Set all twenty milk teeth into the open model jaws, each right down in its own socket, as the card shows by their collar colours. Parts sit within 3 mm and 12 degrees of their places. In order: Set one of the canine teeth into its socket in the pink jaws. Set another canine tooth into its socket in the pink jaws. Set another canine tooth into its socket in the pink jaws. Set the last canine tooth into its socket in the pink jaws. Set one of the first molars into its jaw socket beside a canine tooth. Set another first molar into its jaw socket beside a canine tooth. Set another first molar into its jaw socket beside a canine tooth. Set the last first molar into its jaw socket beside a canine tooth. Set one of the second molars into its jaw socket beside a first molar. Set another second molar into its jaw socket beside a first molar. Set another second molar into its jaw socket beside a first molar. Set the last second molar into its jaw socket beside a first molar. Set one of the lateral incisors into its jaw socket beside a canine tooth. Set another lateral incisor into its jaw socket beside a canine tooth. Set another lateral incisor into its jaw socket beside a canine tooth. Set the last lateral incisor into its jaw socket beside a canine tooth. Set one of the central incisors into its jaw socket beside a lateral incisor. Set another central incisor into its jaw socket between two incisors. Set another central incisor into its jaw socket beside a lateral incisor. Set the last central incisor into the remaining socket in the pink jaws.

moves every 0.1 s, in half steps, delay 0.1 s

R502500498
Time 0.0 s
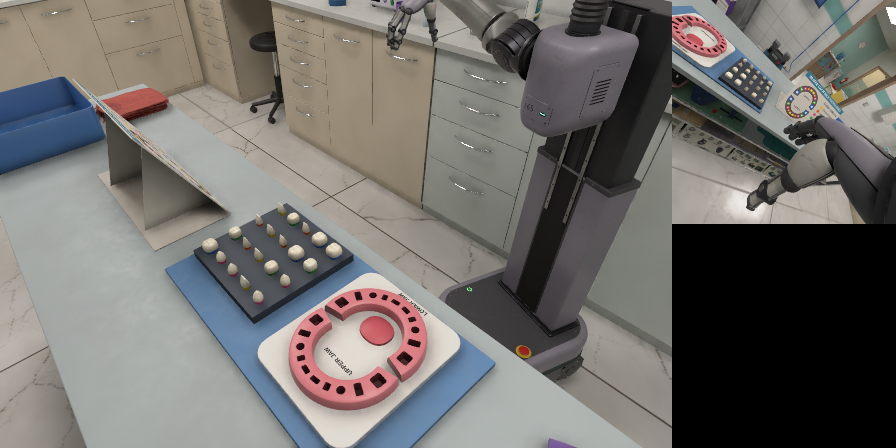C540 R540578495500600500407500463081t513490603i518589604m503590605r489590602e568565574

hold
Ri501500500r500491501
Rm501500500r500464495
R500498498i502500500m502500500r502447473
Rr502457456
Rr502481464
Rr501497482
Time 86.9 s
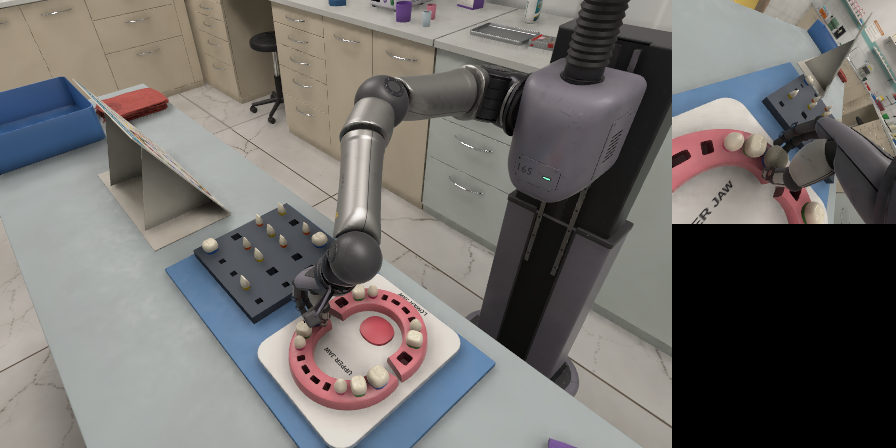C540 R484646363502600496432505573028t512518605i521558605m505559605r491537547e516578418

R504460518500484502500t500495500i500508500m500506500r500499504
R503464534502470502500t501496500m500505500r500499504
R502474548502458502500i499503500r500499505e473460577
R501484558502452502500r500499504
R502492562500450502500r500499504
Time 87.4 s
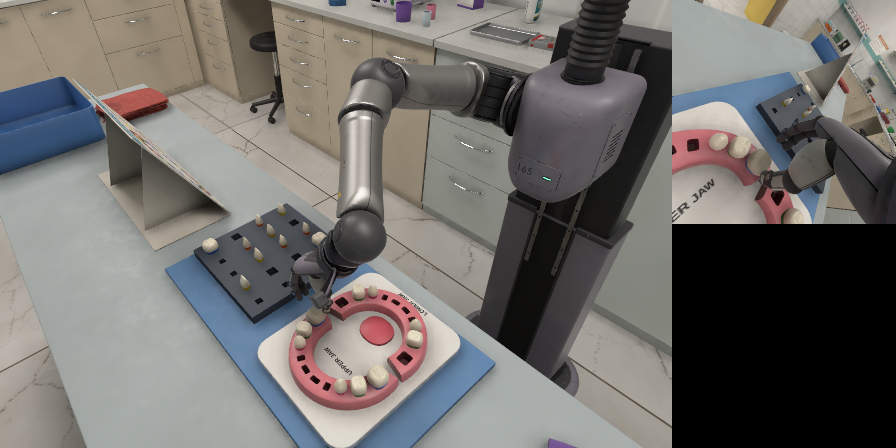C540 R484640367502600496423504564042t513512605i520566605m505566605r491535551e514572425

R502496564500448502500
R504498564500448500500
R504498564502448500500
R504498564502450500500e485492600
R504498564502450502500
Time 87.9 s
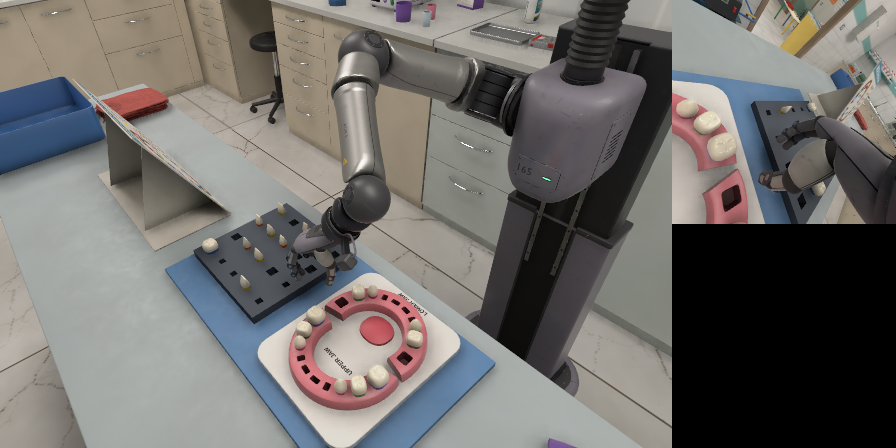C540 R484639380502600497406503534042t513512605i520567605m505567605r491534555e509567443

R504498564500450502500
R504498564500450502500
R504500564500450502500
R504500564502448502500
R504498564502448502500
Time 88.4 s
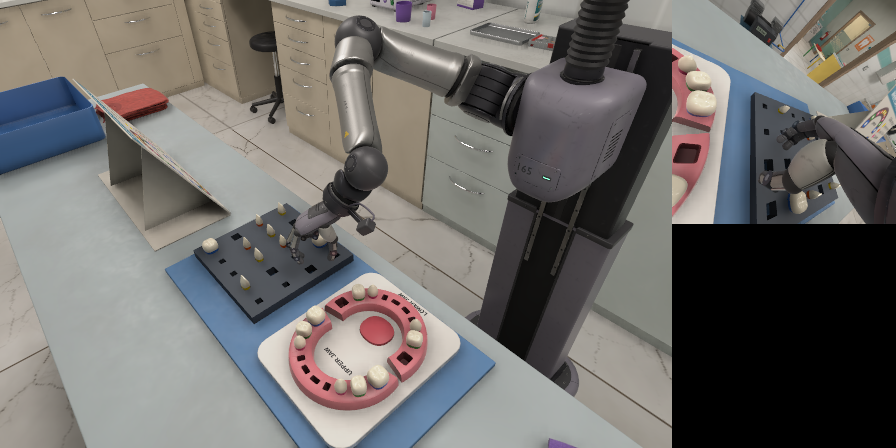C540 R484639392501600498400501500042t513512605i520567605m505567605r491534555e508567464

R506498564502448502500
R504500564500450502500e525556618
R504504562500450502500
R504510562500450502500
R503516558500450502500
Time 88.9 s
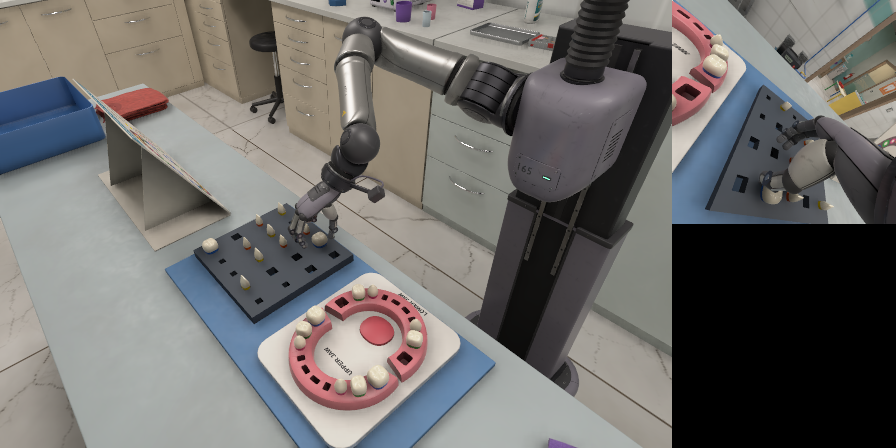C540 R484639405501600499406500465042t513512605i520567605m505567605r491534555e512575487

R503528550500452502500
R503540538500456502500
R502546524502468502500
R501544512
R500532504
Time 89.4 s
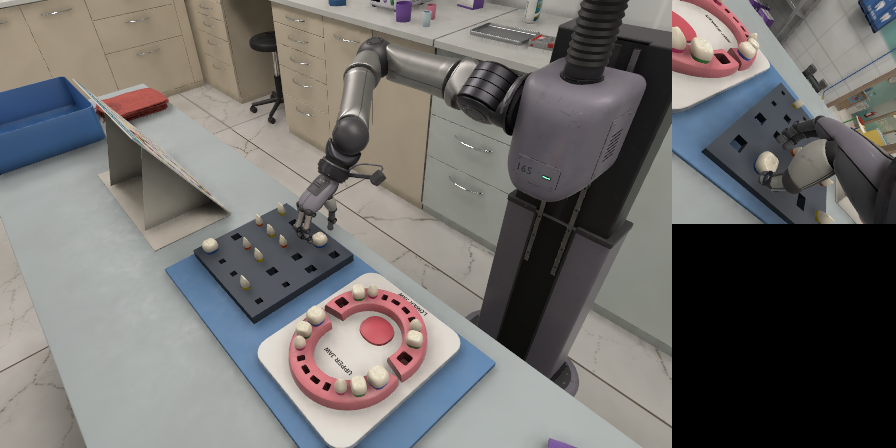C540 R485645415499600499421499438042t513512605i520567605m505567605r491534555e520590502

hold
hold
hold
hold
hold
hold
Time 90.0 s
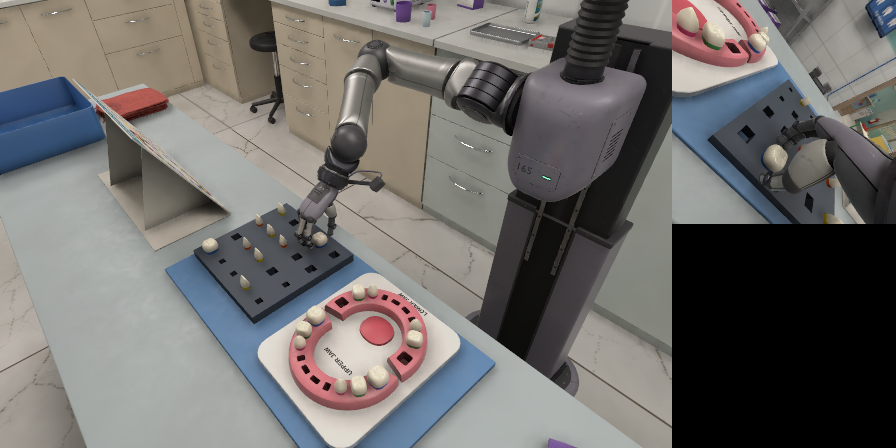C540 R485649415499600500423499436042t513512605i520567605m505567605r491534555e520591503

R502500498
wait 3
R500500498t500504500i500496500m500496500
R500502498t500505500i500495500m500495500
Rt500505500i500495500m500495500
Rt500505500i500494500m500495500
Rt500505500i500495500m500495500
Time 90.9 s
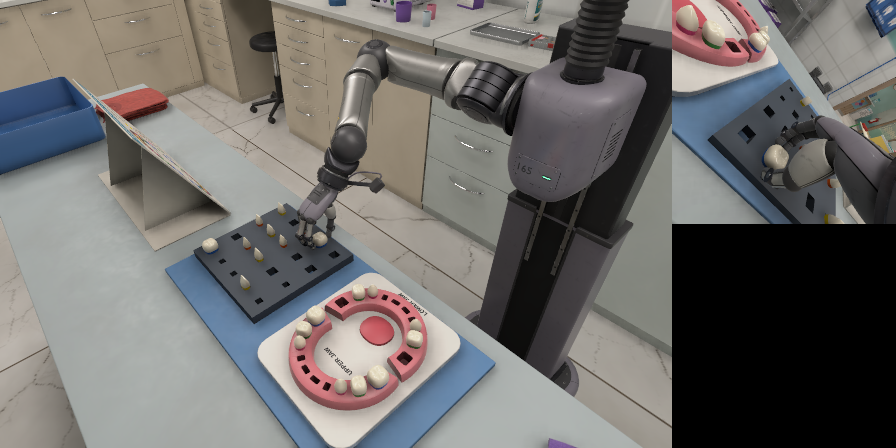C540 R484650415499600500423500436033t513516605i520562605m505562605r491534555e520590502

R502496498t500505500i500494500m500495500
R502486498t500502500i500494500m500495500
R502470498500498500500t500503499i500498499m500499499
R502450496500490500500t500509498i500498499m500498499r500500499
R505434491500480500500t501514497i499497499m500496498r500500497
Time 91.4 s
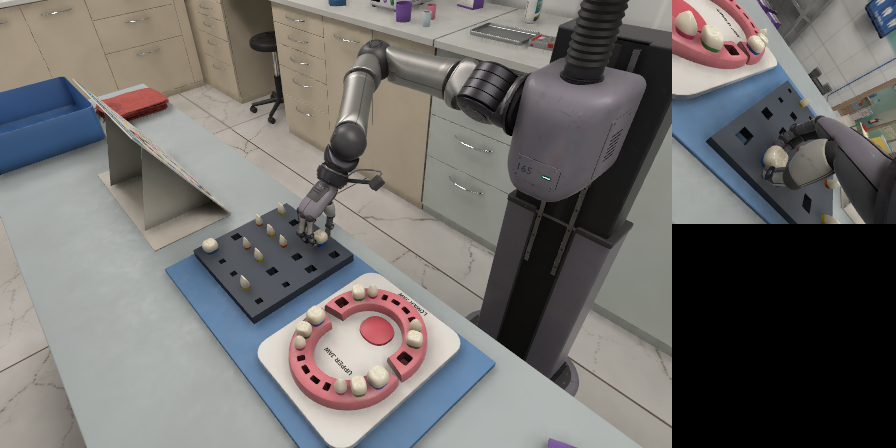C540 R484647415499600500424500436026t513518605i520557605m505557605r491534555e520590503

R516430472500468500500i499495499
R526438451500458500500t501512497i499493498m500493498
R534452433500452500500r500500498
R539466422500450500500r500500498
R541480418500450500500m500494498r500500498
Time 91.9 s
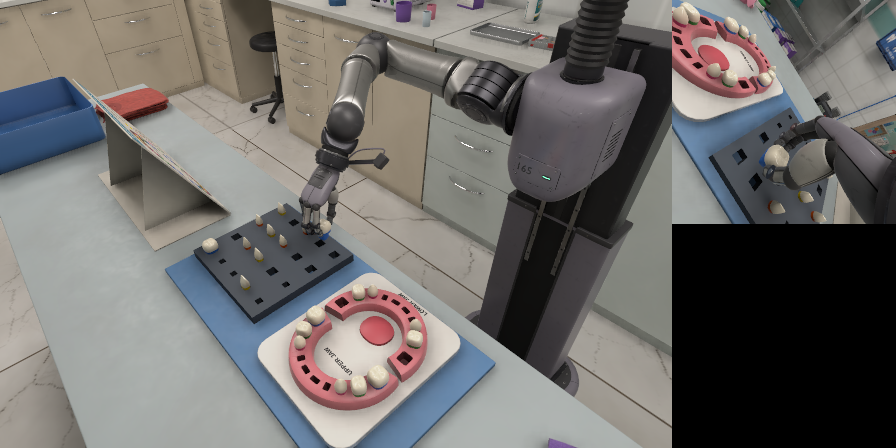C540 R488636408499600500441500419024t513520604i520557605m505557605r491534551e519586501

R543488416500450500500
R544494414500450500500r500501498
R544496414500450500500
R544498412498450498500e473470420
R544500414498450498500r500501498e475482420
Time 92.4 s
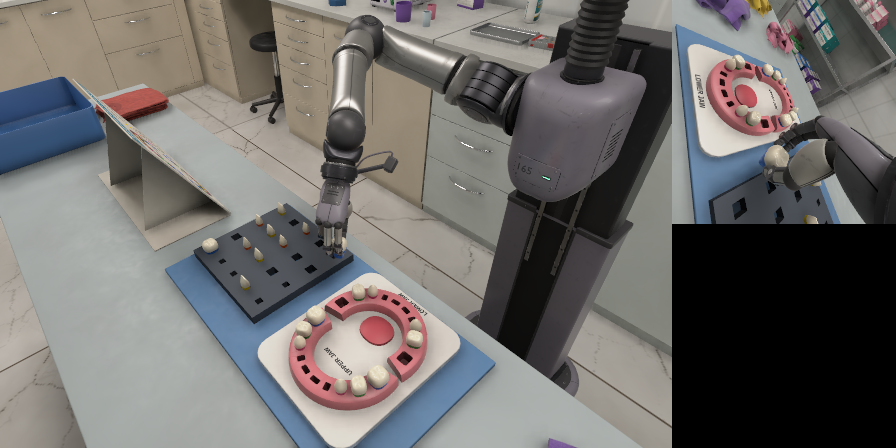C540 R496634392499600501472500404024t513520604i520556605m505557605r491535549e513573487

R544500414498450498500e474492418
R544500414498450500500e476498416
R544498414498450500500e478506414
R544498414500450500500e480514413
R546498413500450500500
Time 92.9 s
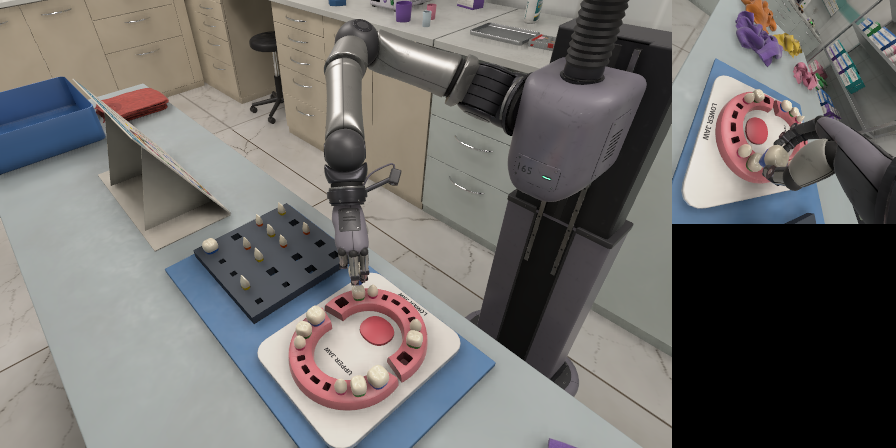C540 R504634375500600500505500400024t513520604i520556605m505557605r491536547e508570471

R546498413500450500500
R546500413498450500500
R545500416498450500500
R545502416498450500500
R545506416498450500500
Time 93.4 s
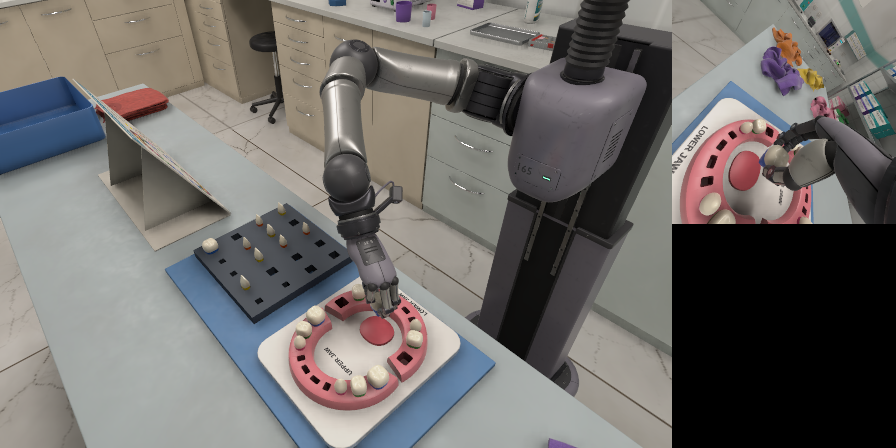C540 R512634358500600500539500408024t513520604i520556605m505557605r491536547e505574452

R543516420500450500500
R539526426500452500500
R531532447500462500500
R521532468498474500500t502513497i499495499
R511522487
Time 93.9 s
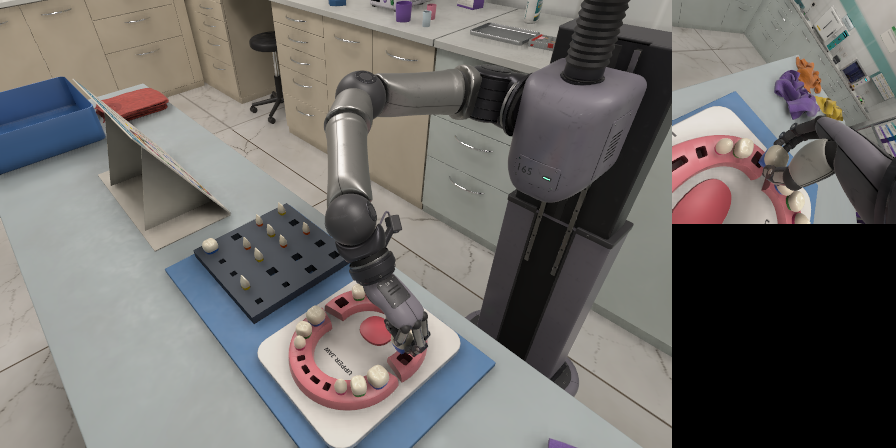C540 R519638343500600500565500424024t513520604i520556605m505557605r491536547e508582433

hold
hold
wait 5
R502498502
hold
hold
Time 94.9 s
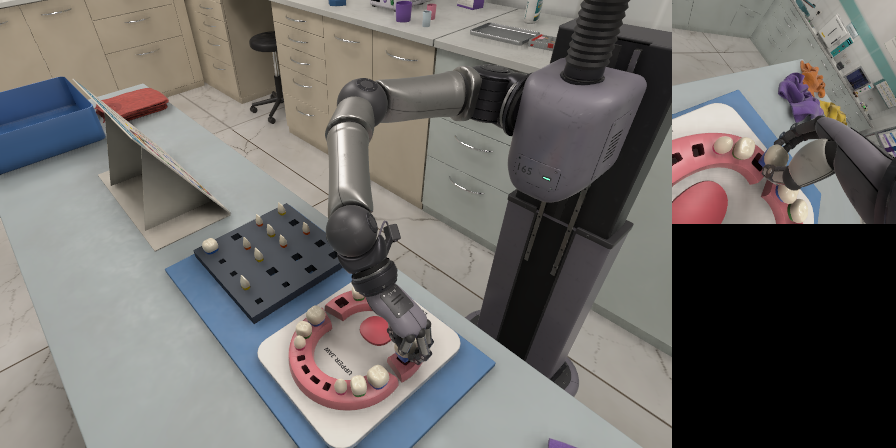C540 R520641343500600499568499427024t514520604i520557605m505557605r491536547e508584430

hold
R502500502
R504502504
R505506506
R505508506
R502512504
R502514502
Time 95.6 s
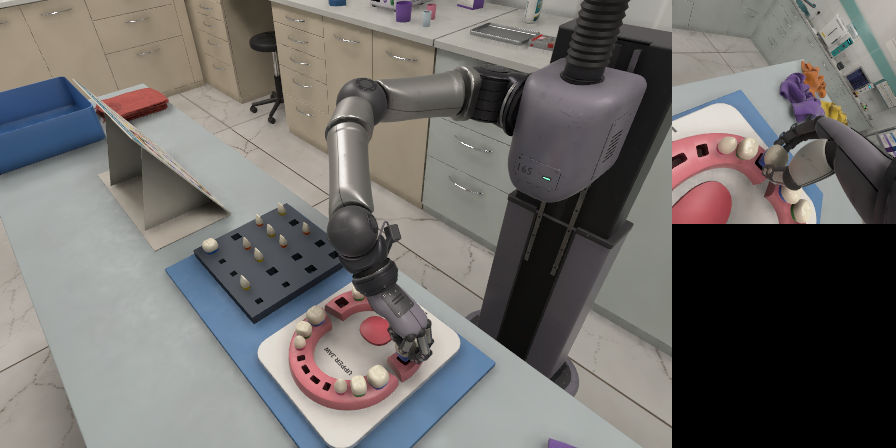C540 R520642343500600499568499427024t514520604i520557605m505557605r491536547e508584431

R502514500
R502514500
R502514500
R502516500
R502514500
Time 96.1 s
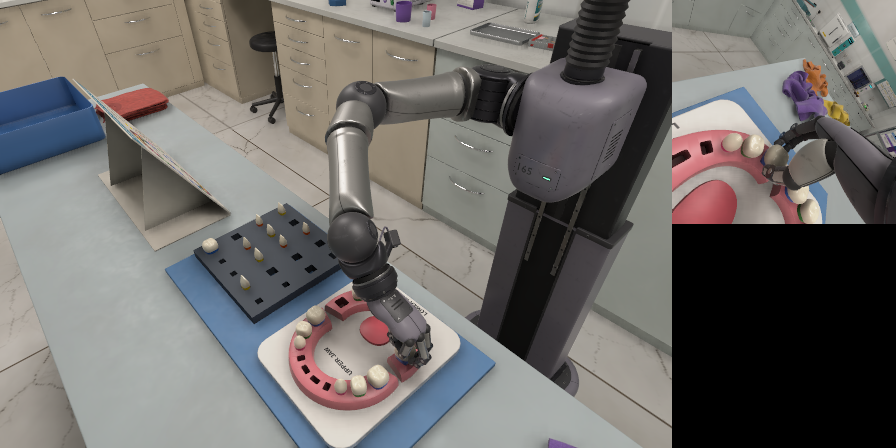C540 R520645343500600499568499427024t514520604i519557605m505557605r491536547e508586431

R502510500
hold
Rt500512497i500494499
hold
hold
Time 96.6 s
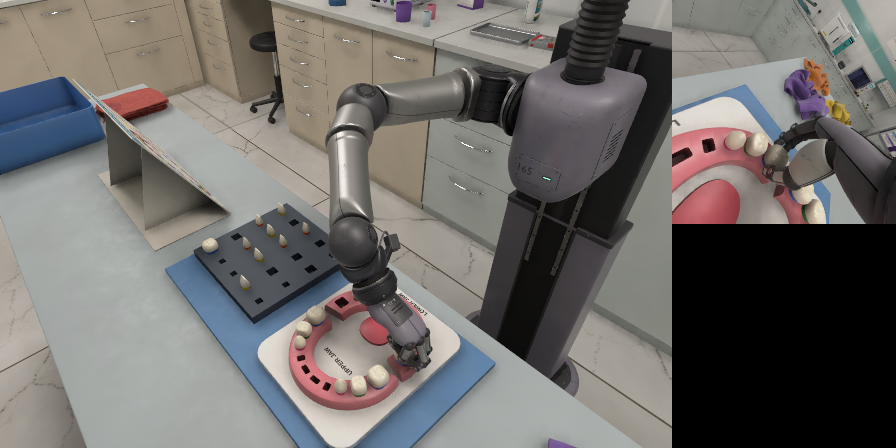C540 R520646343500600499568499427024t513520604i520557605m505557605r491536547e508587431

R502498500t500507499i500497499m500496499
R502494500t500501500i499500500m500499500
Rt500499500i499502500m500501500e498506504
R502492500t500498500i500503500m500503500
R502480502t500497500i500504500m500504500
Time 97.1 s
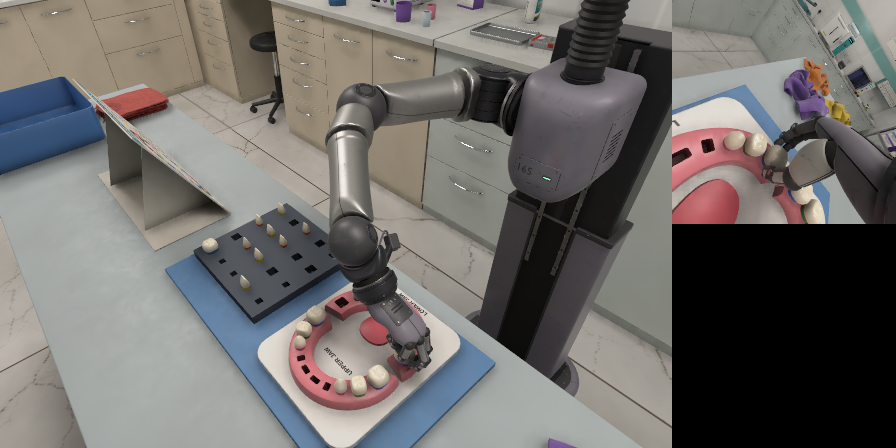C540 R520646343500600499568499427028t513518605i520559606m505559606r491536547e508587431

R498468504500502500500t500493500i500507500m500507500r500499502
R476460520500514500500t500494500i500506500m500506500r500499504
R449462541500528500500r500498505
R423474559500542500500t500499500r500499505
R408484571500548500500r500499504
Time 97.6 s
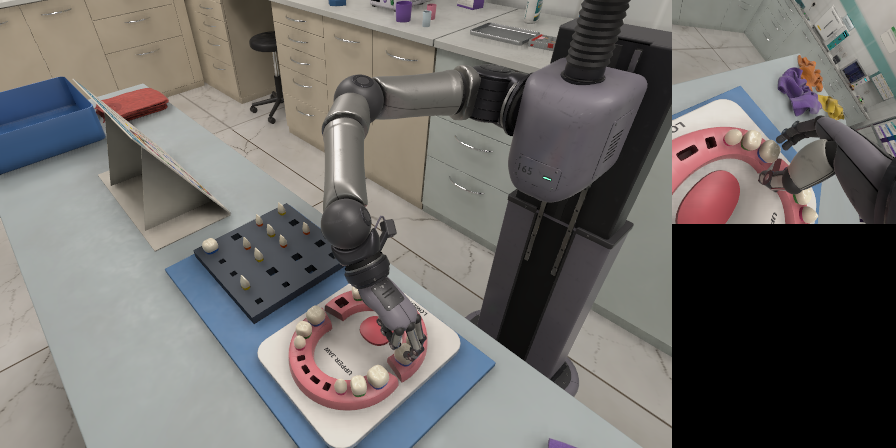C540 R515640347500600499562499421041t513512605i520566606m505566606r491534551e507584435

R403494577502550500500r500500503
R401496577502550500500e490488589
R399498578502550500500e494494583
R399498578500550500500e497496581
R399498578500550500500e501494574
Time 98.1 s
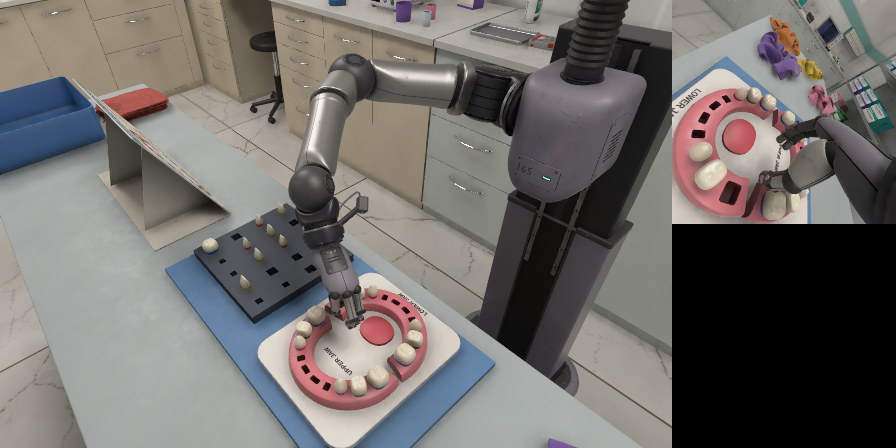C540 R496639362500600500532500405042t513512605i520566606m505566606r491534555e504581452

R401498577500550500500e502496568
R401498577500552500500e504498562
R398498576502552500500e507498558
R399500578502552502500
R399498578502550502500
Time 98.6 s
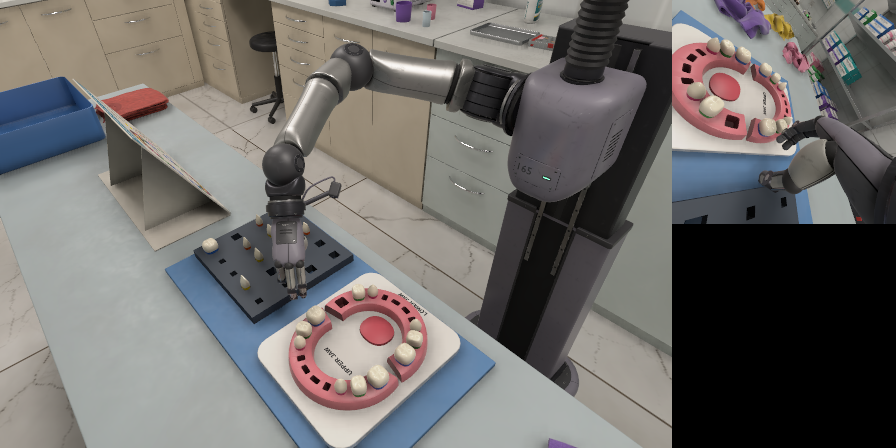C540 R476639377501600500497500400042t513512605i520566606m505566606r491534555e504580465

R399498578500550502500
R399498578500550500500
R399498578500550500500
R398498576500550500500
R398498576502552502500e501506510
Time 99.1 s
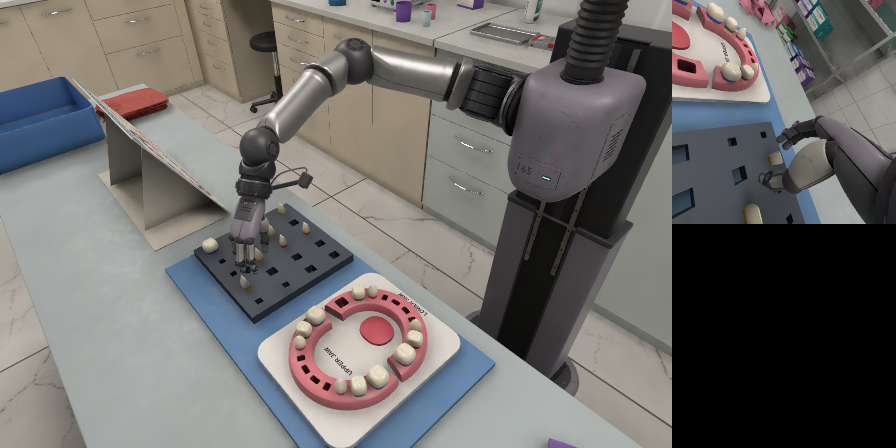C540 R455639393501600500464500407042t513512605i520566606m505566606r491534555e506580472

R399498578502552502500
R401502577502552502500
R402508575500550500500
R414526566500546500500
R429544555500540502500
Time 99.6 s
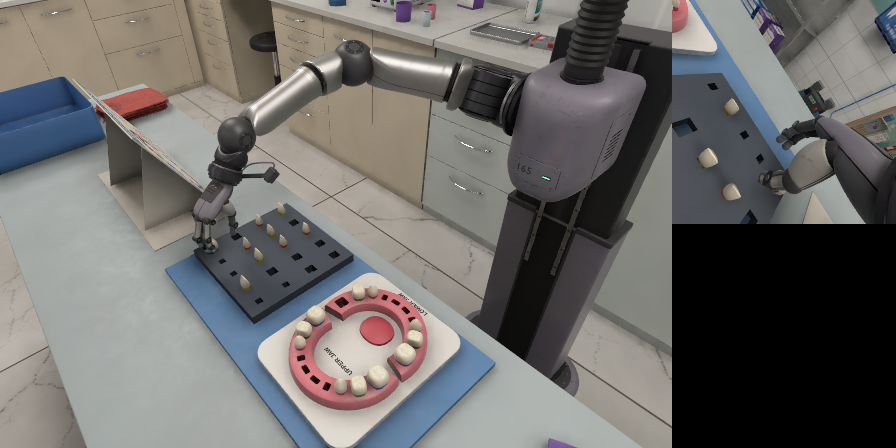C540 R435640408501600500434501425042t513512605i520566606m505566606r491534555e506581473

R455550536500528502500
R478546518
R493532507
hold
hold
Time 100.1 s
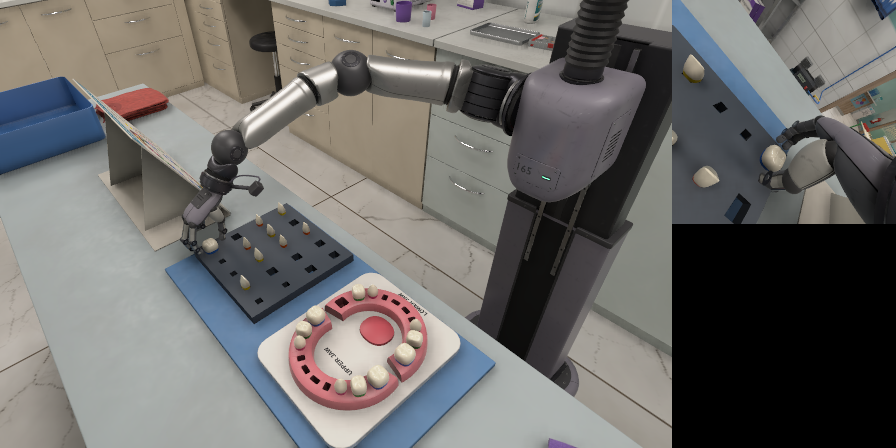C540 R428649414501600500424500436042t513512605i520566606m505566606r491534555e504584469

hold
hold
R502500498t500504500i500496500m500495500
R502502498t500505500i500495500m500494500
Rt500505500i500494500m500494500
Rt500505500i500494500m500494500
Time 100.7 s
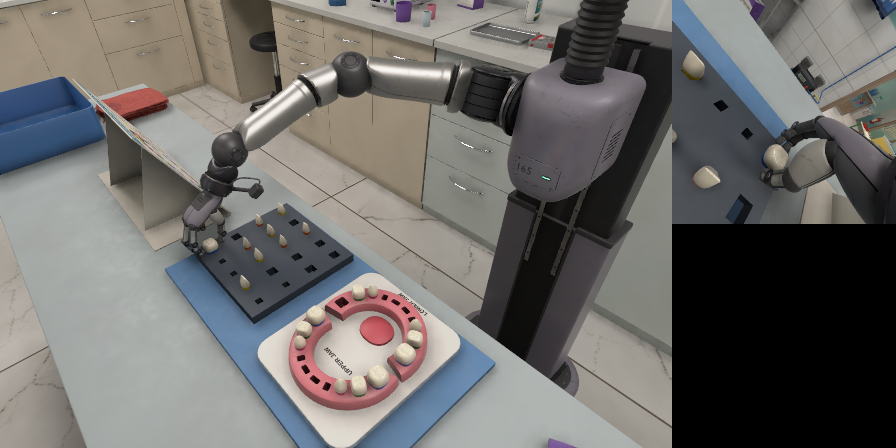C540 R427650414501600500424500436034t513515605i520562606m505562606r491534555e504585469

Rt500505500i500494500m500494500
R502496500t500504500i500494500m500494500
R502486500t500501499i500498499m500498499
R504470500t500505499i500497499m500497498
R514450495500490500500t500511498i499496499m500496498r500500498
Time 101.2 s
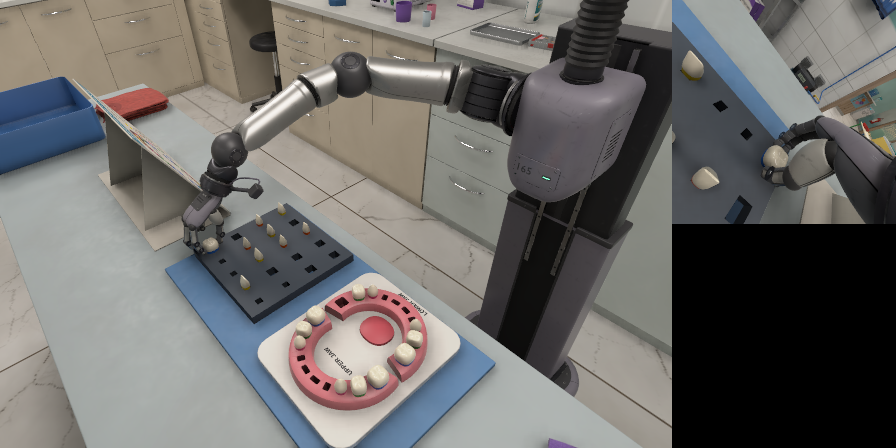C540 R427649413501600500424500436027t513517605i520557605m506557606r491534555e504585468

R525436488500480500500t501514497i499495499m500495498
R546438474500466500500t501513497r500500498
R563450464500458500500i499494498m499493498r500500498
R576466457500452500500r500500498e507496528
R582478452500450500500r500500498e506500524
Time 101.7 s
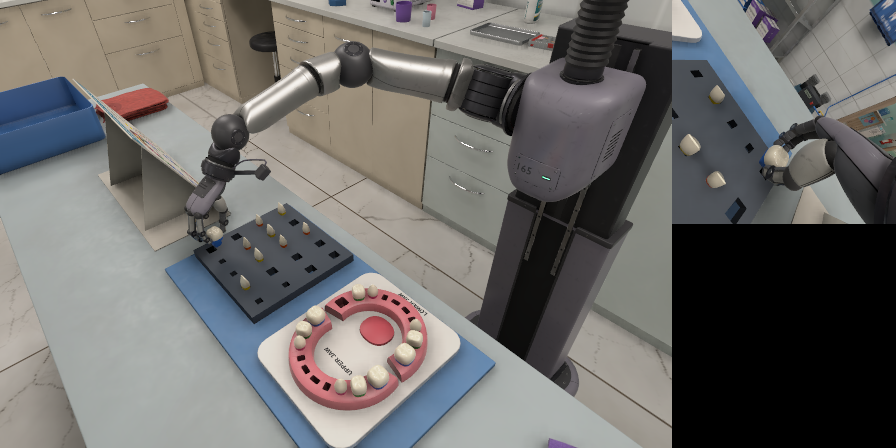C540 R434639410500600500436500423024t513519604i520556605m505557605r491534552e505581472

R586486452500448500500e504502518
R586492450500448500500m500494498r500500498e503504512
R588494450500448500500e501504506
R588498450500450500500r500501498e498506500
R588498450500450500500
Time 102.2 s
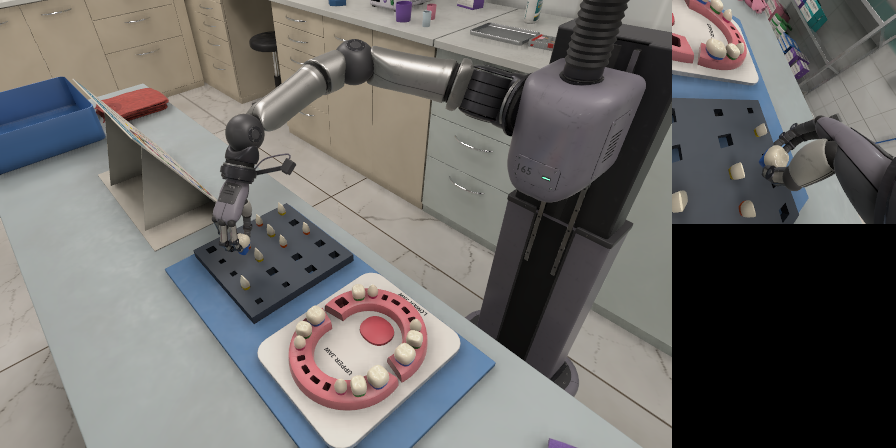C540 R450637400500600500466500406024t513519604i520556605m505556605r491534549e506581475

R588500450500450498500
R586498450500448500500r500501498
R586498448500448500500
R586498448500448500500
R588498450500450498500
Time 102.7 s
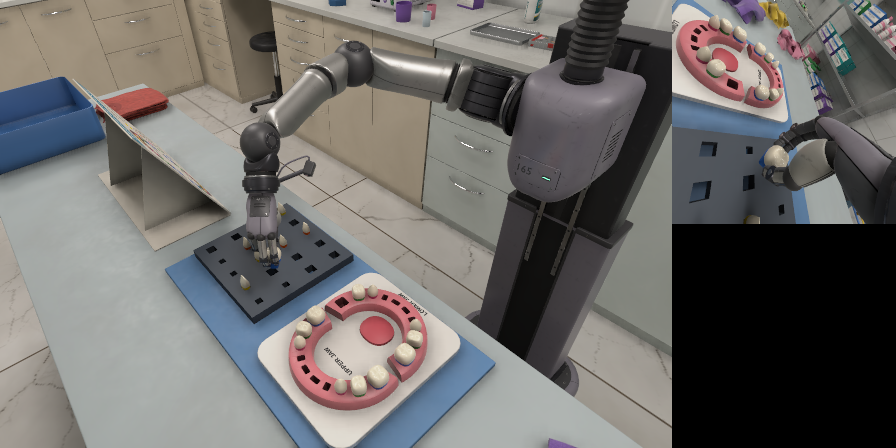C540 R466637390500600501500501400024t513519604i520556605m505556605r491536547e506581474

R588498450500450498500
R588498450500450500500
R588498450500450500500
R588498450500450500500e492506455
R584502452500450500500e494508454
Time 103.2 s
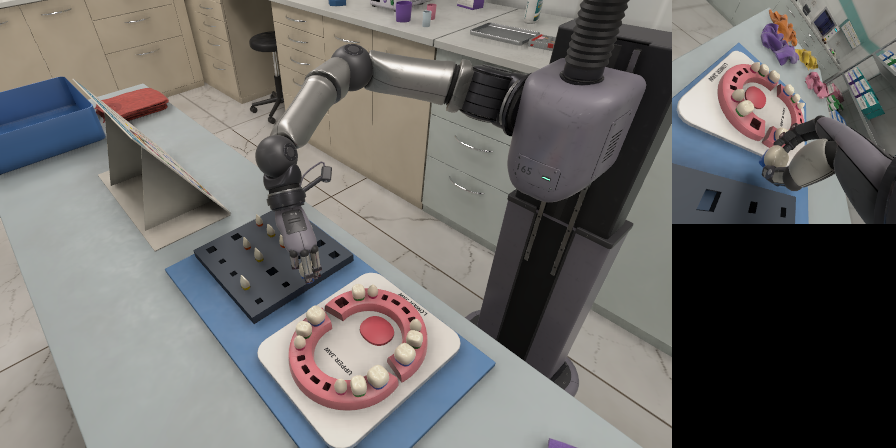C540 R483637380500600500534501406024t513519604i520556605m505556605r491536547e504581467

R578508455500452500500e494514452
R561516466500462500500e497510462
R540520478500474500500e497510472
R521516488e499508486
hold
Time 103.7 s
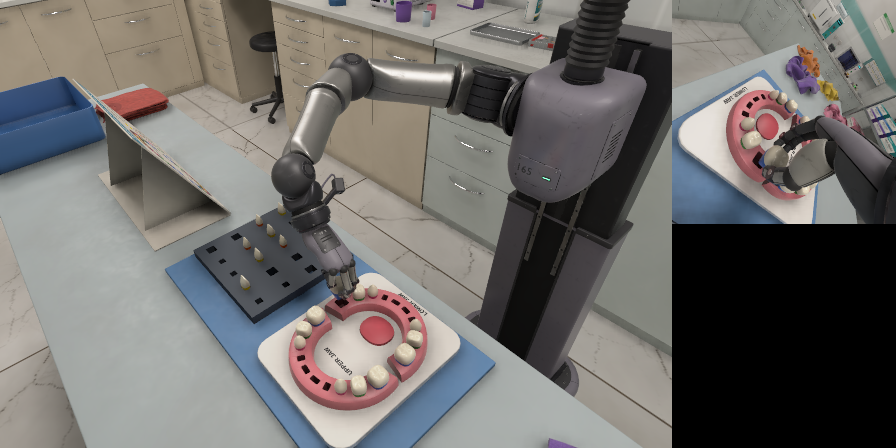C540 R495639373499600501558501418024t513519604i520556605m505556605r491536547e503583459

hold
hold
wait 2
R502502500
R502504502
R502508502
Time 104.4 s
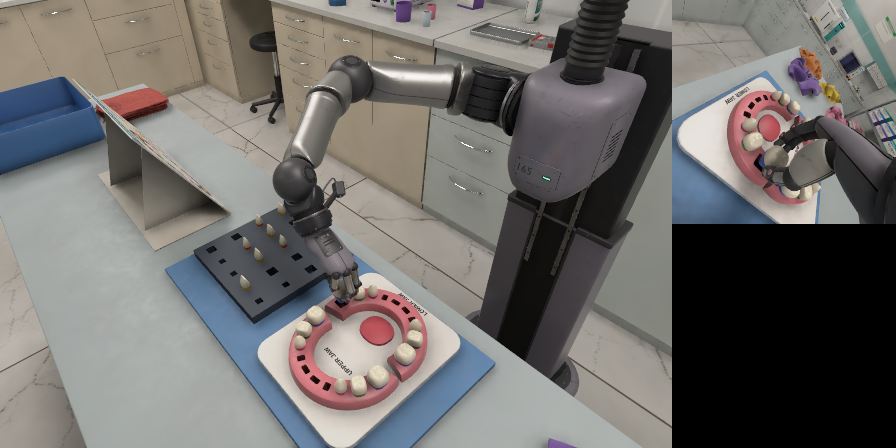C540 R496641372500600500559501419024t513519604i520556605m505556605r491536547e503584458

R502510500
R504512500
R504514500
R504514500
R502516500
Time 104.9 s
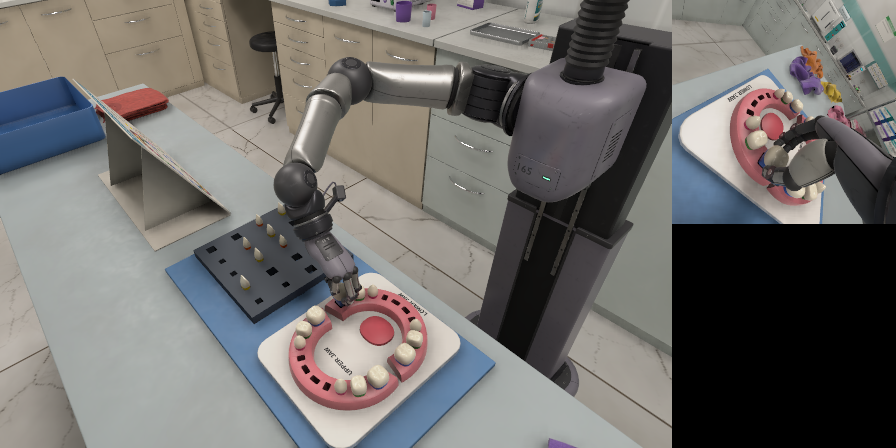C540 R496643372500600501559501419024t513519604i520556605m505556605r491536547e503584458

R502514500
R502514500
R502512500
hold
hold
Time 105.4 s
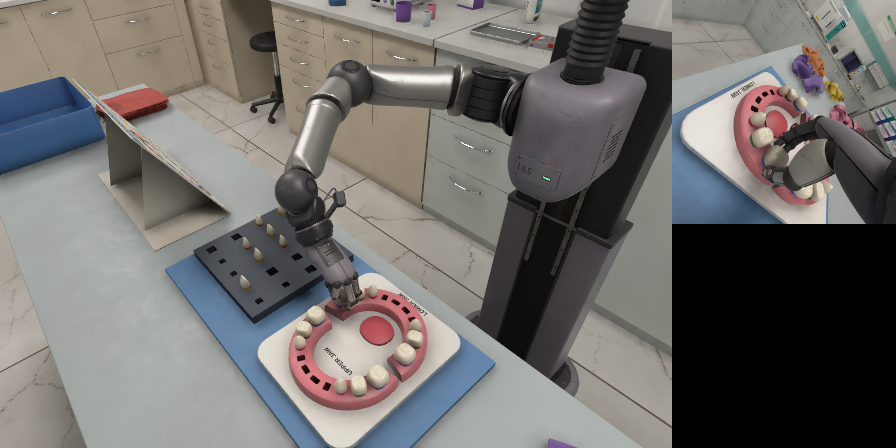C540 R496646372500600500559501419024t513519604i520556605m505556605r491536547e503586458

hold
R502498500t500510498i500496499m500495498
R502496500t500504500i500498500m500498500
R502494500t500499500i500501500m500501500
R502492500t500498500i500502500m500502500
R502480500t500497500i500503500m500503500
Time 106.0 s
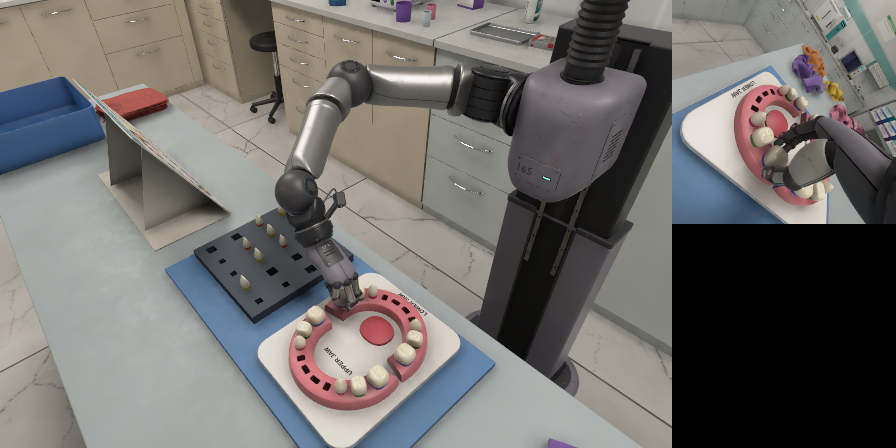C540 R496646372500600501559501419027t513518605i520557605m505558606r491536547e503586458

R502466502500502500500t500496500i500504500m500504500
R495460512500514500500t500496500i500506500m500506500r500499503
R484462526500530500500r500498505
R473474539500542500500t500499500r500498506
R468484547500548500500r500499505
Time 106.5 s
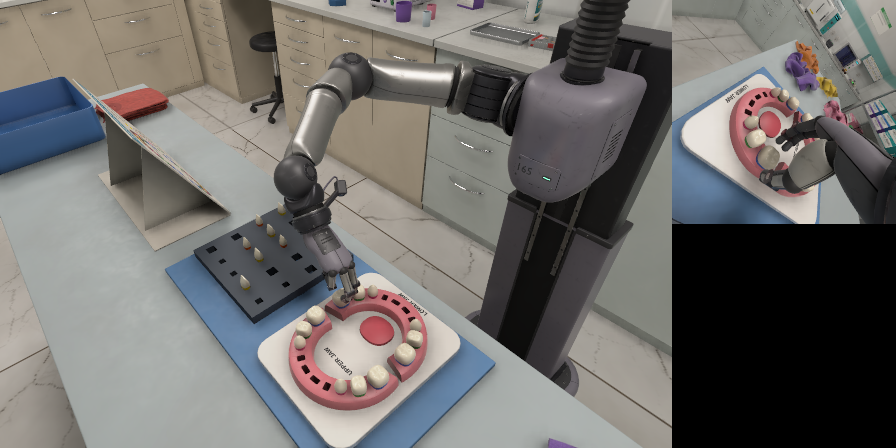C540 R494640375500600501551501414038t513513605i520564605m505564606r491534550e503583461

R466492549500550500500i500501500r500500504
R465496551500550500500
R465498551500552500500
R465498551500552500500e516502563
R465498551500552500500
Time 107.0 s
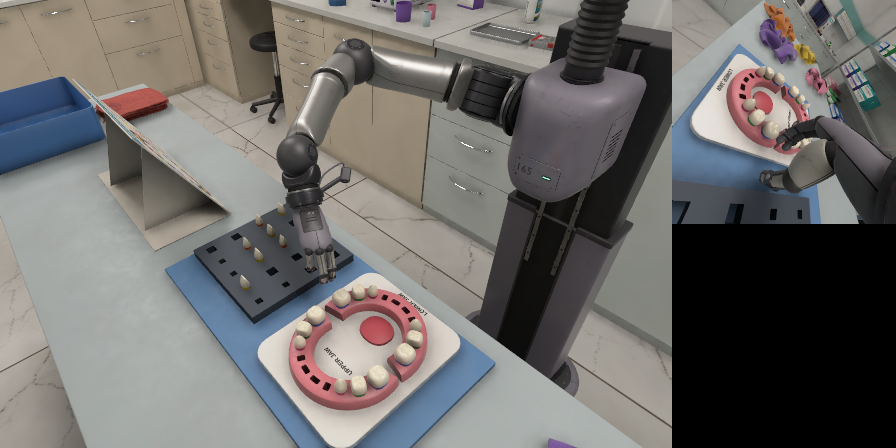C540 R487639385500600501520501402039t513513605i520565605m505565606r491534555e506580473

R465498551500550500500
R465498551500550500500
R465498551500550500500
R465498551500550500500
R465500551500550500500
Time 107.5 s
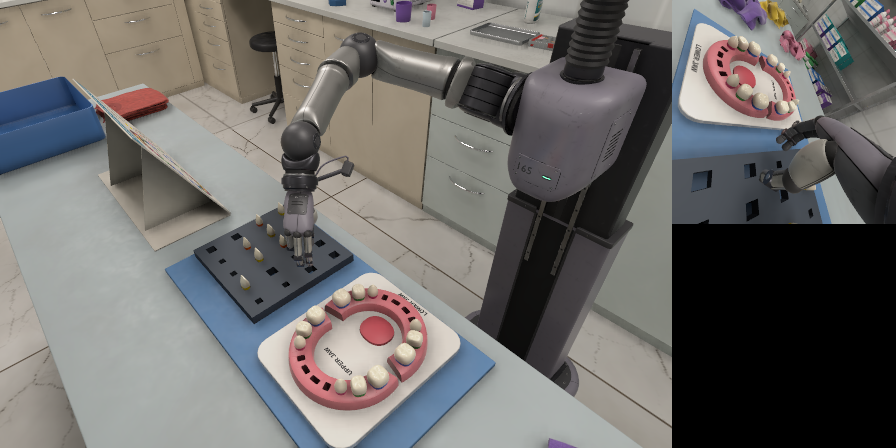C540 R480639395501600500485501401039t513513605i520565605m505565606r491534555e509581484

R463500552500552500500
R463500552500552502500
R462502550500552502500
R464504549500550502500
R464510549500550500500
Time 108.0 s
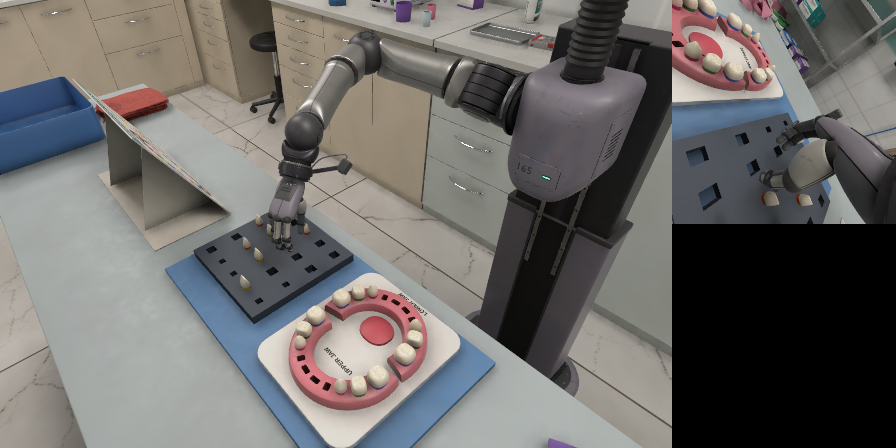C540 R472639405500600500452500412039t513513605i520565605m505565606r491534555e513582492

R466516547500550500500
R472528541500548500500
R479538532500544500500
R488544521500530500500
R493542511
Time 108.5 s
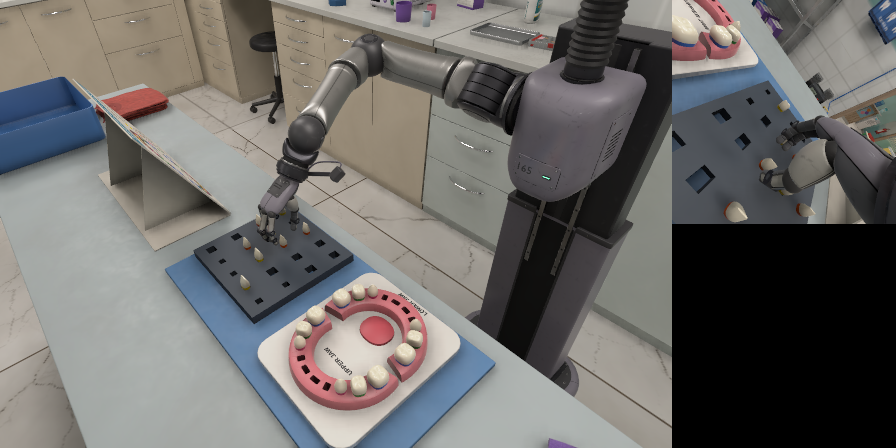C540 R466644414501600500427500432039t513513605i520565605m505565606r491534555e515585496

R498530504
R500518500
hold
R502500498
hold
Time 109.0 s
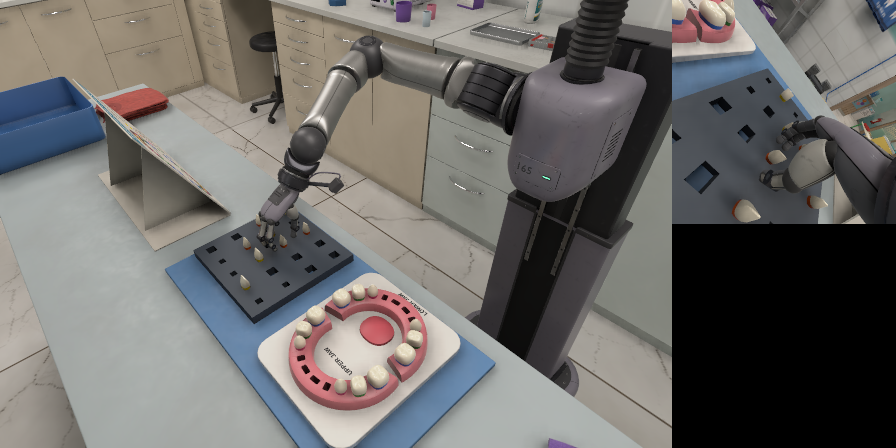C540 R466649415501600500424500435039t513513605i520565605m505565606r491534555e515586496

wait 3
R502498498
hold
hold
R500502498t500506500i500495500m500494500
R500504496
Ri500495500m500494500
R500502498t500505500i500495500m500494500
Rt500505500i500495500m500494500
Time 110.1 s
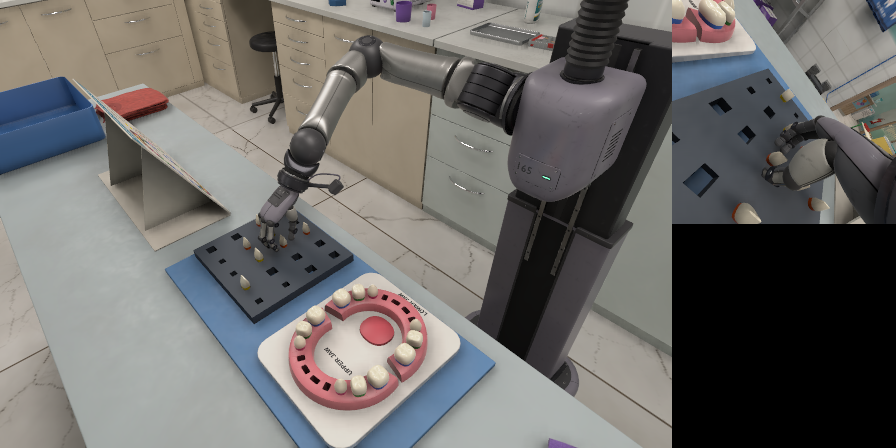C540 R465650414501600500424500435028t513519605i520560605m505558606r491534555e515586495

Rt500505500i500495500m500494500
Rt500505500i500495500m500494500
Rt500505500i500495500m500494500
Rt500505500i500495500m500494500
R502496498t500505500i500495500m500494499
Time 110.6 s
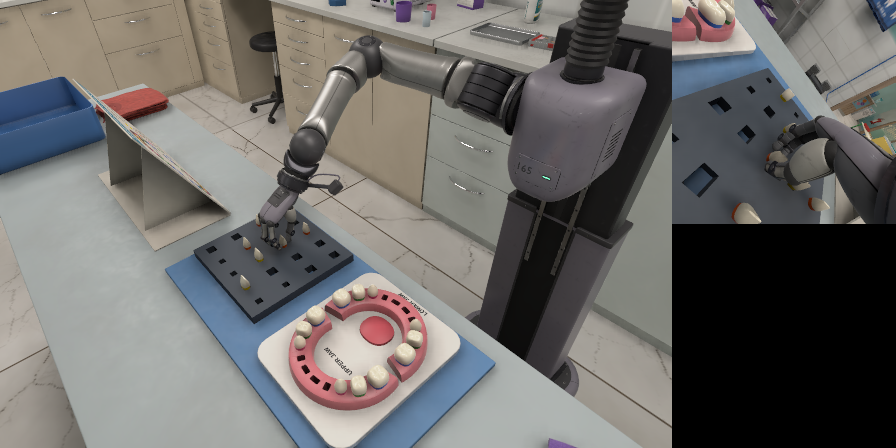C540 R465650415501600500424500435012t513526605i520552605m505549606r491534555e514586495

R502486500t500501500i500495500m500499499
R502472498i500495500
R503448494500498500500i500495500
R507426483500494502500t500509498i499498499m500496499
R516422452500490500500t501514496i499497498m500494498r500500498e490476477
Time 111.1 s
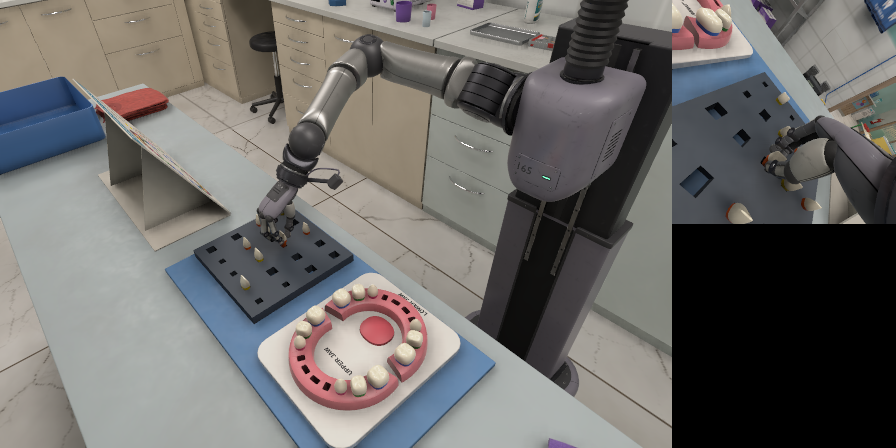C540 R465645414501600500424500435009t513526605i521546606m505548605r491534555e515585496

R527432419500486500500t501512497i499498498m500495498
R536452388500482500500i499496498m499494498r500500497
R541472372500482500500
R544486363500480500500r500500498
R544494363500480500500m500494497r500500498
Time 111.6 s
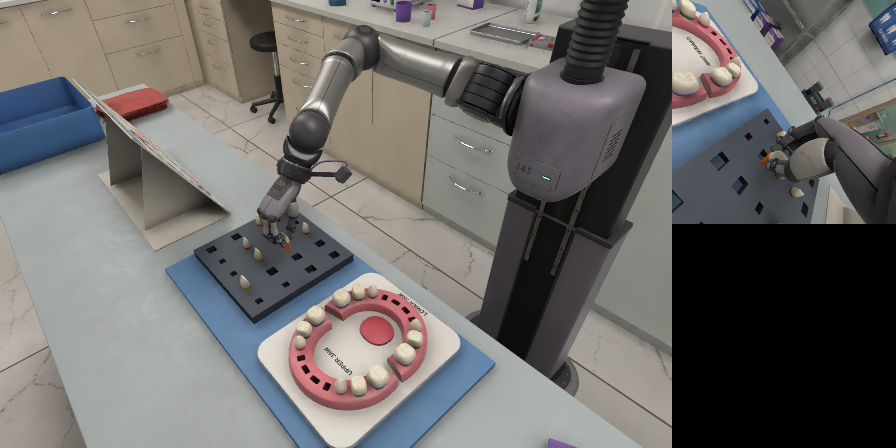C540 R470634397500600500431500428007t513528605i520547605m505547606r491534552e511578486

R544498361500480500500t501511497r500500498e477472380
R544498361500480500500t501512496i499495498r500500498e483482381
R546500363500480500500t501513496m500493497r500501498
R546498363498480500500i499494498m500493496r500501498
R546498363498480500500
